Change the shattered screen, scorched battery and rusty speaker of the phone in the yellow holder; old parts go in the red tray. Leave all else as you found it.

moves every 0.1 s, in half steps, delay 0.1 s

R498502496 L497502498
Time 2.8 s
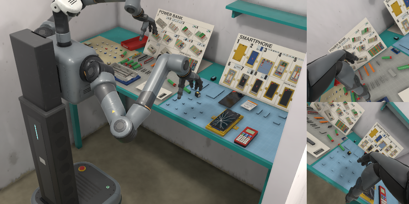C535 R543714588500600500565500576096t517487622i529606624m506607625r482607621e472716516 L497690695501600500436500423096t517513622i529394623m506393625r482393621e397650710

R498496499 L498496499
R498484499e517472503 L498484499e507492500
R498468496e515456502 L498468496e507474500
R498456496e517448503 L498456496e507466500
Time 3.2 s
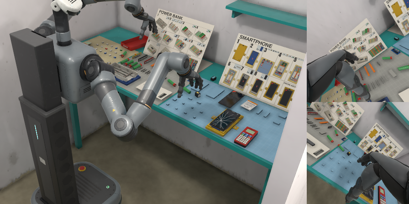C535 R543712589500600500565500576096t517487622i529606624m506607625r482607621e473714516 L497688695501600500436500423096t517513622i529394623m506393625r482393621e397649710

R497450498e520446505 L498450496e508464498
R498452499e520444505 L497452498e508464498
R498456499e517446503 L497456498e507466500
R498462499e515448502 L499462497e509468501
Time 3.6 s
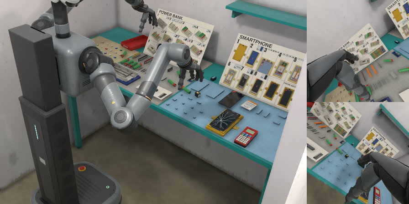C535 R543701589500600500565500576096t517487622i529606624m506607625r482607621e473705517 L497677695501600500436500423096t517513622i529394623m506393625r482393621e397639710

R497462498e515448502 L499462497e509468501
R498460496e515446502 L498460496e507466500
R498464496e515448502 L497464498e507468500
R499474497e511454502 L497474498e508474502
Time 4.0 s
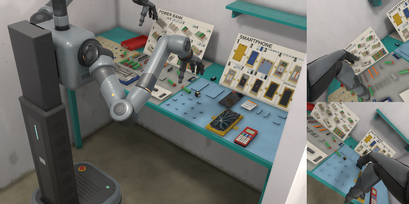C535 R543692588500600500565500576096t517487622i529606624m506607625r482607621e473696516 L497668695501600500436500423096t517513622i529394623m506393625r482393621e397630710

R498490499e512470503 Le508490502
L499498497
hold
hold
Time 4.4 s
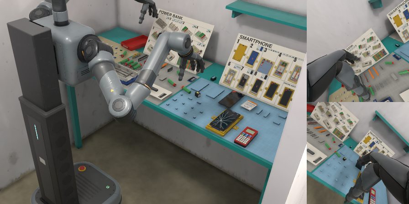C535 R543690589500600500565500576096t517487622i529606623m506607625r482607621e472691516 L497666695501600500436500423096t517513622i529394623m506393625r482393621e397626710

hold
hold
B500500496
B501500488
B501500478
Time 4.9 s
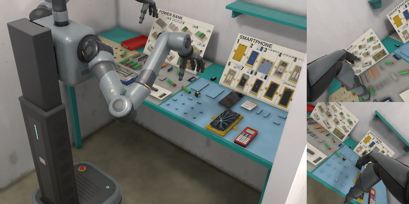C535 R543690588500600500565500576096t517487622i529606623m506607625r482607621e472691516 L497666694501600500436500423096t517513622i529394623m506393625r482393621e398626710

R499502495 L500502496 B502500469
B502500461
B502500452
R498500496 B502500443
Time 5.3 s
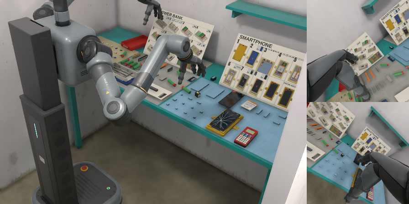C535 R542690578500600500570500571096t517487622i529606623m506607625r482607621e466691511 L505666687501600500430500428096t517513622i529394623m506393625r482393621e406626710

R497500493 L497500493 B503500436
B504500432
B505500429
B506500427
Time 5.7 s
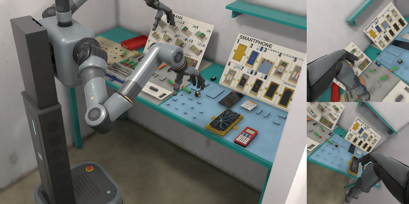C535 R536690552500600500582500557096t517487622i529606623m506607625r482607621e450691500 L519666666501600499419500442096t517513622i529394623m506393625r482393621e426626706

B506500423
B506500420
B506500417
L496500495 B506500416
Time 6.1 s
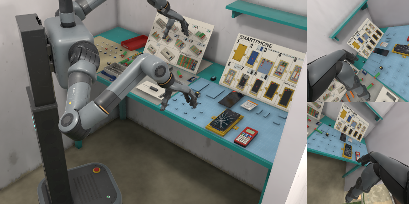C535 R523690522500600500593500537096t517487622i529606623m506607625r482607621e427691491 L532666638500600499408500462096t517513622i529394623m506393625r482393621e451626697

B506500416
R496500500 B506500415
B505500417
B505500419
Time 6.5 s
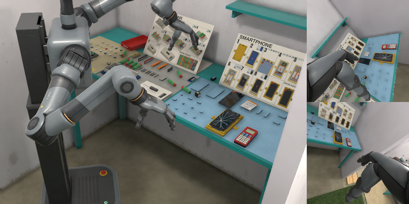C535 R500690493501600501599499513096t517487622i529606623m506607625r482607621e402691487 L537666603501600500401501486096t517513622i529394623m506393625r482393621e475626681

B505500423
B505500427
B505500432
B504500437
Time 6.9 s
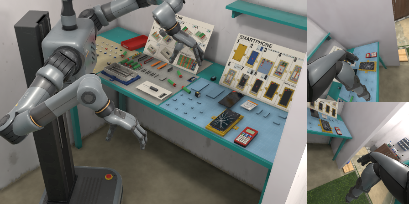C535 R473690471500600500599500488096t517487622i529606623m506607625r482607621e372690490 L537667567499600499401500511096t517513622i529394623m506393625r482393621e496627656

B503500443
B503500449
R505500503 B503500457
L505500503 B503500465
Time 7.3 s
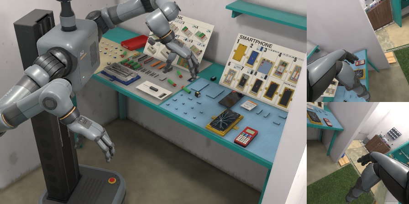C535 R452690461501600500596499473096t517487622i529606623m506607625r482607621e359690494 L529666547500600499403500526096t517513622i529394623m506393625r482393621e503627643

B501500468
B501500475
R505512484 L501510482 B501500487
L501508482 B503500497
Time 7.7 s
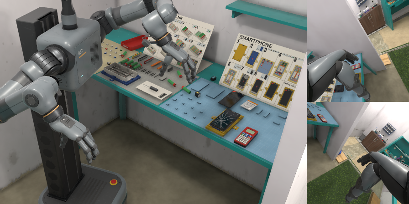C535 R440688460500600499594499465096t517487622i529606623m506607625r482607621e351690497 L525665539500600498406500534096t517513622i529394623m506393625r482393621e506627633

B510500504
B521500506
B532500508
B542500507
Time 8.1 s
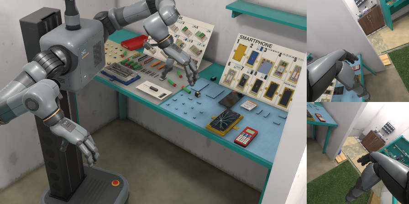C535 R444689457501600500594499465096t517487622i529606623m506607625r482607621e355690496 L528665536501600499406501534096t517513622i529394623m506393625r482393621e510627630

B551500507
B559500510
B564501514
B566501515
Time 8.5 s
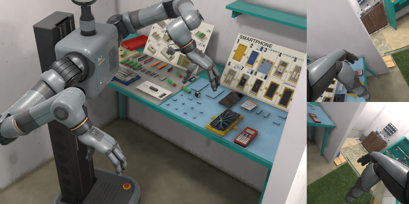C535 R473689449500600500594500467096t517487622i529606623m506607625r482607621e385690485 L556666530500600499405500532096t517513622i529394623m506393625r482393621e536627628

B566501514
B564501510
B559501510
B553501510
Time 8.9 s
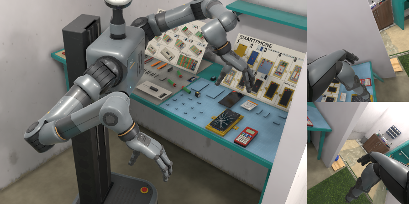C535 R502690442500600500596500471096t517487622i529606623m506607625r482607621e408691479 L581666527500600499404500528096t517513622i529394623m506393625r482393621e555626625

B545500508
B536500506
B525500504
B513500502
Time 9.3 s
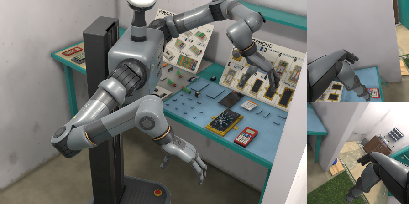C535 R526690439500600500596500474096t517487622i529606623m506607625r482607621e430691472 L603667526499600499403500525096t517513622i529394623m506393625r482393621e573626623

hold
hold
hold
hold
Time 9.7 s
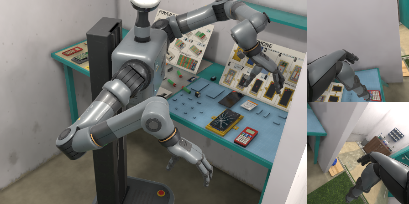C535 R528690438500600500596500474096t517487622i529606623m506607625r482607621e433691471 L605666525500600499403500525096t517513622i529394623m506393625r482393621e577626622

hold
hold
hold
hold
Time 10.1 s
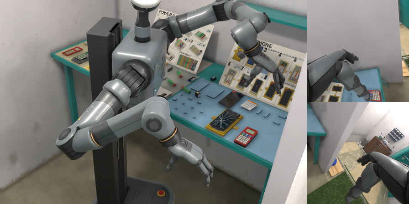C535 R529690438500600500597500474096t517487622i529606623m506607625r482607621e433691471 L605666525500600499403500525096t517513622i529394623m506393625r482393621e576626622

hold
hold
Lm500501500
L497502501m500515500r501508501
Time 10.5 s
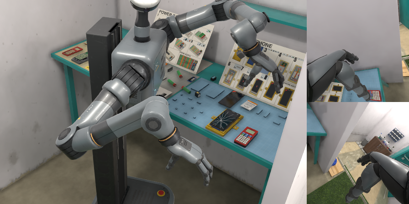C535 R529690438500600500597500474096t517487622i529606623m506607625r482607621e433691471 L605666525500600499403500525096t517513622i529394623m506393625r482393621e576626622

Lm500547486r503537497
Li500501500m500554466r505562472
Lm500540455r504553453
Lm500517466r501526453
